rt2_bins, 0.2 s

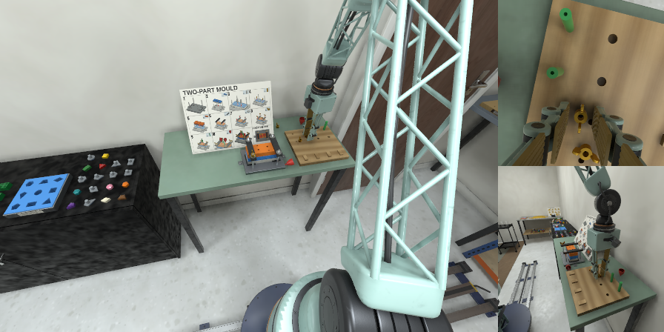R 772 -263 45, 0 0 -100, -99 -10 0, 34. Camera 56 195 726, 63 -13 -76, -20 -98 0

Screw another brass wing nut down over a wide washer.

0 128 128 128 128 128 128 242
